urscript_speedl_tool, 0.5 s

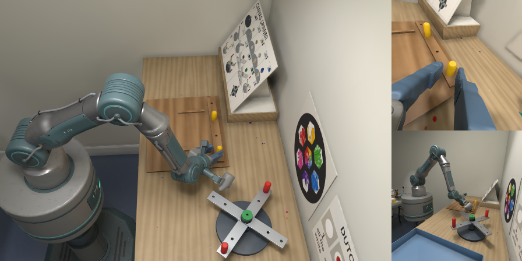R 91 1193 774, 49 57 66, 80 1 -60, 30. Base. Camera 1260, 0 80 60, 100 0 0

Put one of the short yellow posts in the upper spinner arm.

speedl(in_tool([-0.002, -0.001, 0.063, 0.00, 0.00, 0.00]), a=5)
rq_move(169)
set_base([0.000, 0.000, 0.000])
